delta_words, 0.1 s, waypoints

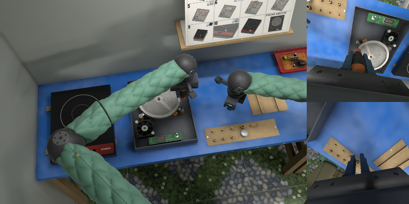R 277 1297 648, 0 100 0, 45 0 89, 14. L 67 1213 667, 0 100 -1, -99 -1 -12, 29. Base. Camera 1415, -4 89 46, 100 5 0

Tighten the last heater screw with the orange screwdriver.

R right 0 tipaway 0 L up 4 tipaway 0 close 29 B500500500
